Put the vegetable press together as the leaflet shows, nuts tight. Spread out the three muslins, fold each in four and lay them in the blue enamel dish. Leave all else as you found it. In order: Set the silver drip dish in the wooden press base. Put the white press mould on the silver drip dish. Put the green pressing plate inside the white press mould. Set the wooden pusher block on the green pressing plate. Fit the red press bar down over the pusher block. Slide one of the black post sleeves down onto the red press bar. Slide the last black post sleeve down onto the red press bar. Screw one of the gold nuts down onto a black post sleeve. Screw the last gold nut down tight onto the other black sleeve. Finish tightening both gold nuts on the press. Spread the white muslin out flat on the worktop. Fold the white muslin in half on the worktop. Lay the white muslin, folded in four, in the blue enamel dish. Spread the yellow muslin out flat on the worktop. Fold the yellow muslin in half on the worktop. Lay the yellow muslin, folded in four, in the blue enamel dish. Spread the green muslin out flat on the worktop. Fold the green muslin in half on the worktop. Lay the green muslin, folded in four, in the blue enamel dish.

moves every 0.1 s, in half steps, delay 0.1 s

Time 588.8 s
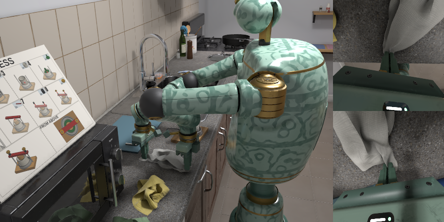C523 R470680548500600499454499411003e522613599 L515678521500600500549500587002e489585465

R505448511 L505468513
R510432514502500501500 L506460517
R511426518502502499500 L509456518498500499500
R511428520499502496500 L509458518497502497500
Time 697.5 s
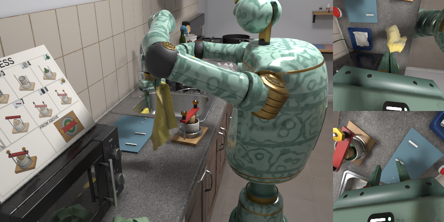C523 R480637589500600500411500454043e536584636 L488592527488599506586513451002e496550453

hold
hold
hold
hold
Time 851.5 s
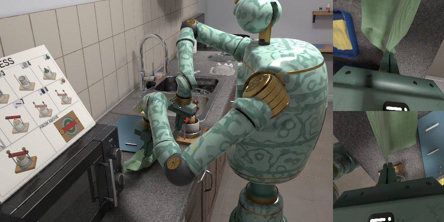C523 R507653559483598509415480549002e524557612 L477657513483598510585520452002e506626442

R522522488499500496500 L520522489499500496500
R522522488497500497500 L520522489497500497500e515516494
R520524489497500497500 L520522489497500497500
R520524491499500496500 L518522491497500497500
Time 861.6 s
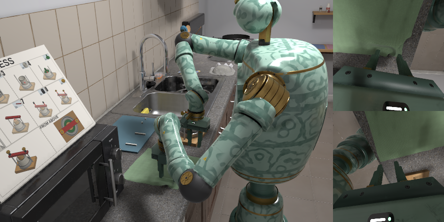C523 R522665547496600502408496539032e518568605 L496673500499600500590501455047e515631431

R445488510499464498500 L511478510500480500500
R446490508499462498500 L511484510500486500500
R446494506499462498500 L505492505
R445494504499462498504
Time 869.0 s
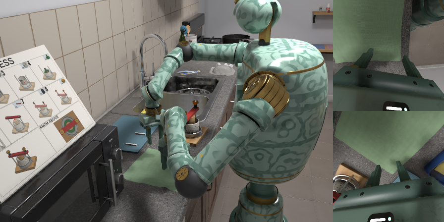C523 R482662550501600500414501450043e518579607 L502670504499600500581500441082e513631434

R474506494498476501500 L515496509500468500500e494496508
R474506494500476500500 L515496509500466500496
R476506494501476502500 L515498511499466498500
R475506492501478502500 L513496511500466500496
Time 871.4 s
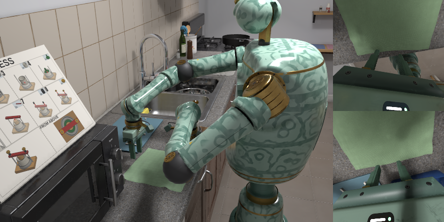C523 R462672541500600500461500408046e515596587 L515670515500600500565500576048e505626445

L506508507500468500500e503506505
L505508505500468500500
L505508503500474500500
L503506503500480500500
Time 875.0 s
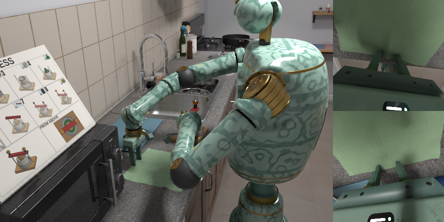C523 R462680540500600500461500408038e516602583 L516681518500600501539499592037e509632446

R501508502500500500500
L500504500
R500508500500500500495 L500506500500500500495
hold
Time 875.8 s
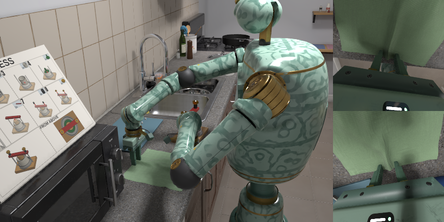C523 R462680540500600500461500408029e516602583 L516681518500600501539500592028e509632446

hold
hold
R500508500500500500495 L500506500499500498495
hold
hold
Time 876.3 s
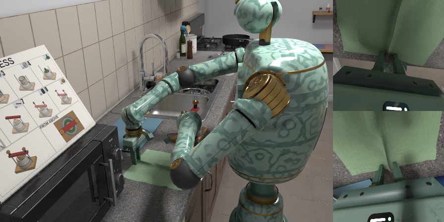C523 R462680540499600500462500408024e516602583 L516681518500600500539500592024e509632446

hold
R502508501500502500496 L499506498502500499496
hold
L502506499500500500500
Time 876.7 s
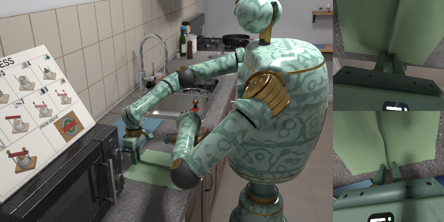C523 R462680540499600500461500408020e516602583 L516681518501600501539499592019e509632446

hold
R500510500499500498496 L500506500500500500496
hold
R502508501
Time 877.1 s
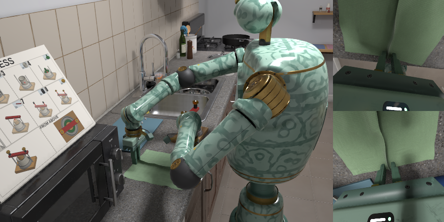C523 R462680540500600500461500408016e516602582 L516681518500600501539499592016e509632446

hold
R500508500500500500495 L500506500500500500495
hold
hold
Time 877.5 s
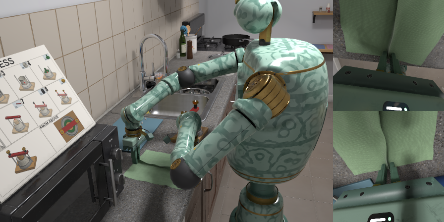C523 R462680540500600500461500408011e516602582 L516681518500600501539499592011e509632446

hold
R502510501500500500497 L502506499500500500497
hold
R502508501
hold
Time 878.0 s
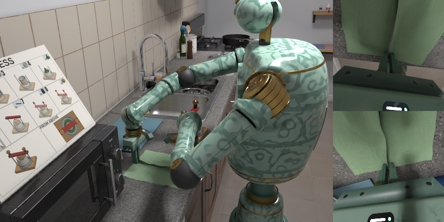C523 R462680540500600500461500408007e516602583 L516681518500600501539499592008e509632446

R500508500500500500497 L500506500499500498497
hold
R500500500500500500505 L500500500500500500505
hold
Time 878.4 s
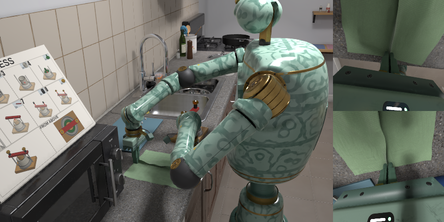C523 R462680540500600500461500408002e516602583 L516681518500600501539499592003e509632446

hold
hold
hold
R500500500500500500495 L500500500500500500495
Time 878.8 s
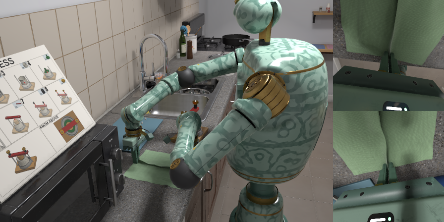C523 R462680540500600500461500408005e516602583 L516681518500600501539499592005e509632446

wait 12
L501502502
hold
hold
R502494499 L502496499
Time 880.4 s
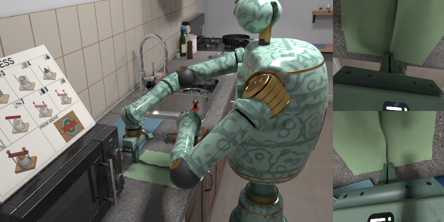C523 R462680540500600500461500408002e516602583 L516681518500600501539499592002e509632446

R502488499 L502488499
R501480502 L499478498498500501500
R501472502498500501500 L499470498
R502470499 L499468498
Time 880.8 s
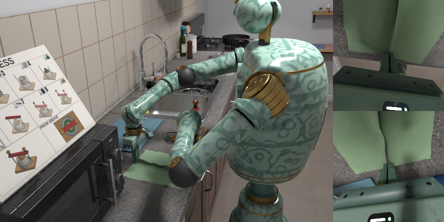C523 R462678540500600500461500408002e516601584 L516678518500600500539500592002e508630447

R502472499 L497470497498500501500
R502470499498500501500 L497470495496502501500
R501470498498502501500 L497468495
R500472500496504501500 L495470495496504501500
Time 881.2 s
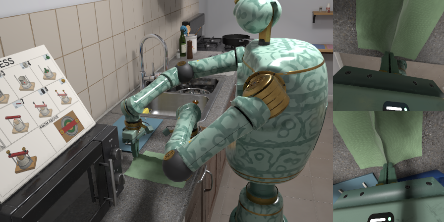C523 R462672540499600499461498408002e515597587 L515672517499600499539501592002e504625447

R498472499496506501500 L492472492495506503500
R496470499494506502500 L489472488495506503500
R493472498494506502500 L486474487496506501500e490480494
R491472498494508502500 L486476485496506501500
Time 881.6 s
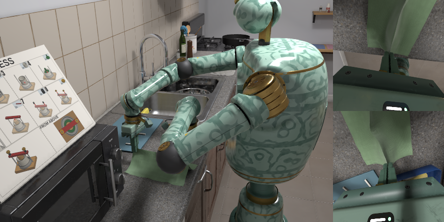C523 R461666540498600496458495410002e515594590 L514666516497600496543505590002e500619448

R491472498497508503500 L488476485495506503500
R493472496497506503500 L488476485495506503500
R493472496495506503500 L488476485494506502500
R492472494493506504500 L487476483494506502500
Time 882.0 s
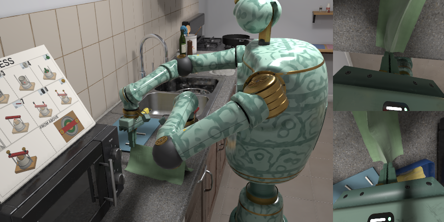C523 R459659539496600492453491412002e515590592 L510660512496600493547509588002e497613446

R492472492493504504500e500482508 L487474483495504503500
R493474487493502504500 L490474484493502504500
R492476486493500504500 L492474484491500504500
R492478484493500504500 L491474482491500504500
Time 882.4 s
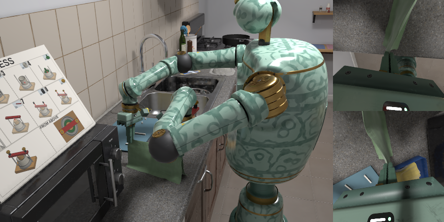C523 R457654537493599487451485414002e514587593 L508655508493599488549514586002e494605445

R491480482493500504500 L489476482493500504500
R492482484493500504500 L492480486493500504500
R495488489 L495486489e496484501
R498494494 L498492494496500501500e498496501
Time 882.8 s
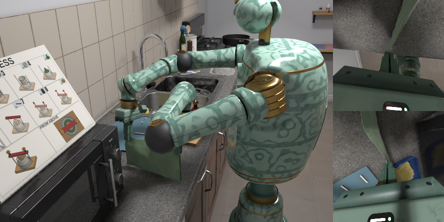C523 R456650534490598483451480415002e514587592 L506650505490598483548519585002e493600445

L499496498498500501500
hold
hold
L502500499
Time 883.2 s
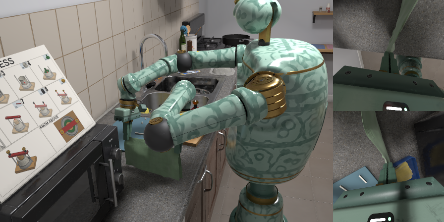C523 R455649533490598482451480415002e514587592 L505649505490598482548521585002e493599445

hold
hold
hold
hold
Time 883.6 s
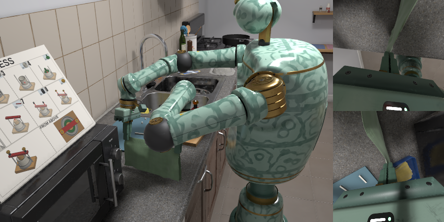C523 R455649533490598482451480415002e514587592 L505649504490598482548521585002e493600445

hold
hold
hold
hold
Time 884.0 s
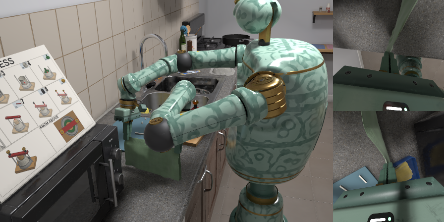C523 R455649533490598482451480415002e514587592 L505649504490598482548521585002e493600445

hold
hold
hold
hold
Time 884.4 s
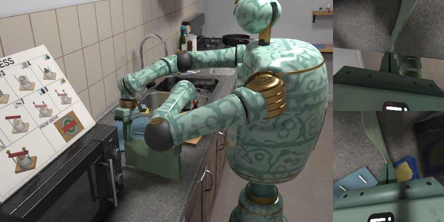C523 R455649533490598482451480415002e514587592 L505649504490598482548521585002e493600445

hold
hold
hold
R500504500499500502500 L502504499
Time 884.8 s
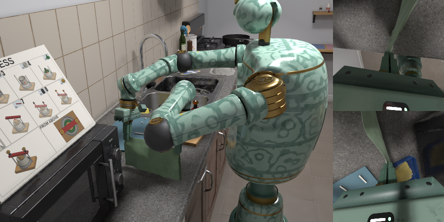C523 R455649533490598482451480415002e514587592 L505649504490598482548521585002e493600445

R501510502497500503500 L502510501497500503500
R503516505495500503500 L505518503495500503500
R504518509493500504500 L506518509495500503500
R508514516 L510514514497500503500
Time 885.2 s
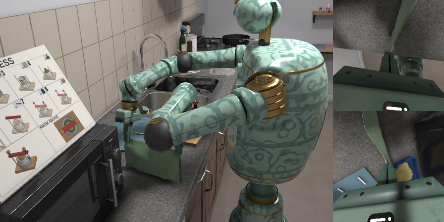C523 R455652534488597480452476416002e515588594 L506652505488597479548524584002e492600446

R511510520496500501500 L513510519
R514508521 L514508523499500502500
R516508523496500501500 L514508523496500501500
R514508523 L514508521496500501500
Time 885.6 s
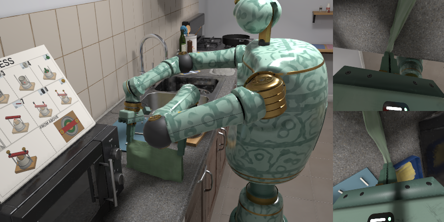C523 R458655538487596477452473416002e517591602 L509655510487596477548527584002e491601455

R514510521497500503500 L514510521
R513510519e510500529 L514512521499500502500e502510532
R514512521498500501500 L514512521497500503500e502512532
R512512522498500501500 L512512522
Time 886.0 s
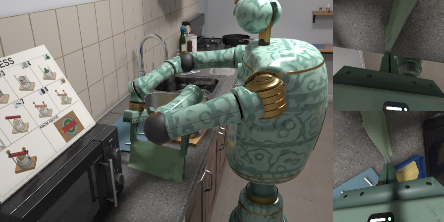C523 R460657542485596475453471417002e518591607 L511657514486596475547529583002e491602460

R513514519 L511514520
R513516519498500501500 L511516520
R513518517 L511516518
R511518518 L511516518
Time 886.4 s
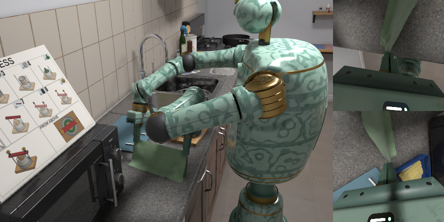C523 R463661547485595473453470417002e521593613 L514661518485596474547530583002e492605467

R511516518 L511518518498500501500
R511518518499500502500 L513518517
R511518518 L511518518
R511518518 L511516518
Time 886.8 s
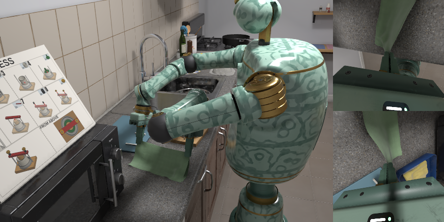C523 R465664550484595473453469417002e523595616 L516664522485595473547531583002e493607471

R512518515 L510518516e511520518
R512518515 L511518518e511522518
R511518518 L511518518501500502500e511520518
R511518518 L511518518e511518518
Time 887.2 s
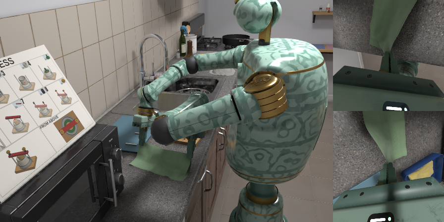C523 R467668554484595473453469417002e525597619 L518668526485595473547530583002e495611475

R511518518 L510520516e512518515
R510518516 L510518516e512518515
R510518514 L510518516
R507516513 L507516513
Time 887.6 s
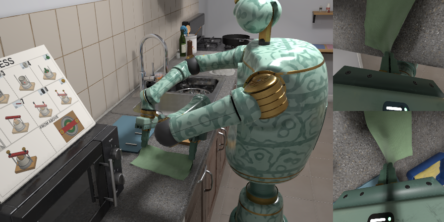C523 R470673558484595473453468417002e528600623 L520673530484595473547531583002e498615479

R505512511 L506512509
R503506505
hold
hold
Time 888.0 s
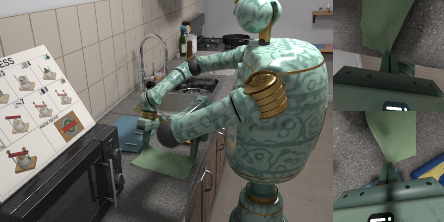C523 R470675560484595473453469417002e529601623 L521675531484595474547531583002e499617480

hold
R502500501 L502502501
R503504503502500499500 L503506505
R504508507 L504510507501500498500
R506510507503500497500 L506512507
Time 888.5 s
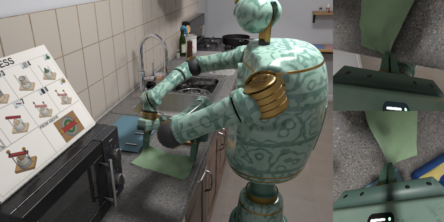C523 R471675560485595473453469417002e529601624 L521676532485595474547531583002e500617480

R506512509503500497500 L506512507501502498500
R506512507503500497500 L506512509502502499500
R504510507 L504510507504500499500
R503506505502500499500 L503508505
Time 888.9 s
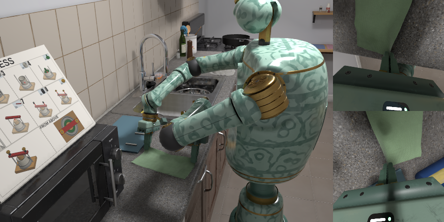C523 R472678562486596476452472417002e529602623 L522678533486596475548529583002e501620481

hold
hold
hold
R502498501500500500510 L503500503500500500510
R505498505500500500507 L503500505500500500507
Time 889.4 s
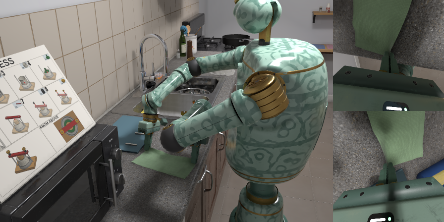C523 R472679563487596476452473416002e529602623 L522679534486596476548528583002e502621481

R506500507 L506500507
R504500507500500500504 L506498507500500500505
R504500507 L504498507
R504498509500500500505 L504500507500500500508e506506507
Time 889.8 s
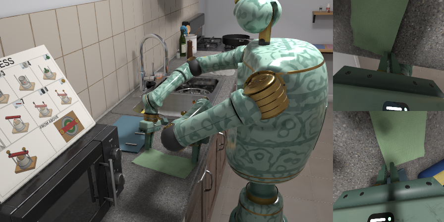C523 R473679564487596476452473416013e530602625 L523679535486596476548528583013e503621483

R506498507 L506500507e506508507
R506498507500500500504 L506498507500500500504
R506500507 L504498507
R504500507500500500504 L504500507500500500504
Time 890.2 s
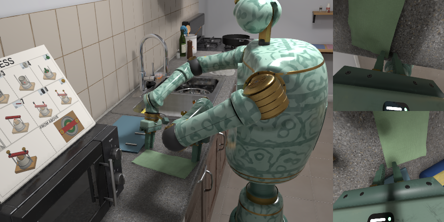C523 R474678565487596476452473416022e531602626 L524679537486596476548528583022e503622484

R504500507 L506500507
R506498507 L506500507
L503498505
hold
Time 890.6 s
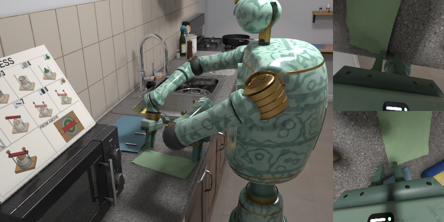C523 R474679567487596476452473416026e532602628 L525679538486596476548528583026e504622485

R500500500
hold
R500498500 L500498500
R502486501503502497500 L502486501502500499500
R503472505509504496500 L503472503505502497505
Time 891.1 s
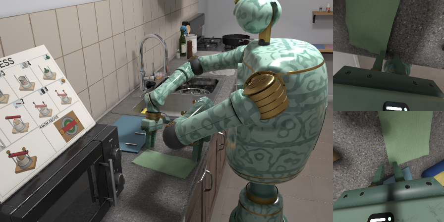C523 R475678567487596477452473416026e532601628 L525679539487596476548528583026e503621486

R504456509513508493500e484456494 L499466502507510496500
R505446513516512490500 L492466500509520494500
R506442521516518490500 L485470498507528494500
R505444528513522488500 L479478497507530494505e496510470
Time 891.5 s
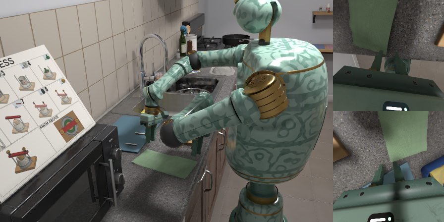C523 R475670569490598485446482417026e529594627 L524672539488598482555522581031e502619483

R505444534512522489500 L474482496507532494500e500518467
R505446536510522491500 L472486495507532494500e504520466
R507446535510524491500 L472492495505530495500e505520470
R509446535510524491506 L474496496505530495504e507520473
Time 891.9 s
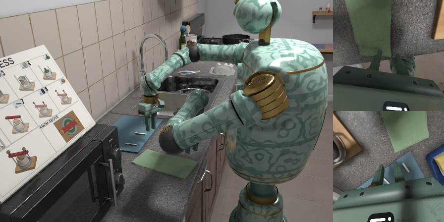C523 R476659576496600495433494426026e529584628 L519669539489599490573515567036e501622477

R511446534506524492500 L477498498503532495500e509520479
R510446530501526498504 L475498498501532498500
R510446530500526500500 L477500500501532496500
R510446530500526500500 L477500500501532496500
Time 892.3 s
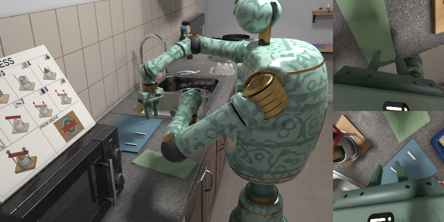C523 R478646584499600500419499442036e533573632 L513668538491599495588510546040e503627471

R509456525499522498500 L477502500499532496500
R507470519499516498500 L477502498499532496503e513516493
R504486509 L477500500501532496500
R502494501502502499503 L477500500501532498504
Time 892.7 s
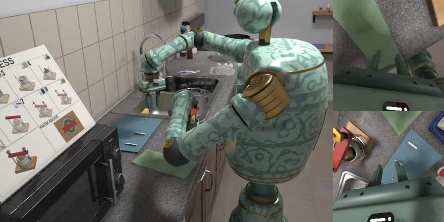C523 R480638589500600499412500453036e536570634 L508668538494600496596507526041e505629470

L477502500501532498500
R500500500 L477502500501532496500
L477502500501532496500
L478502502501532496500e509512502
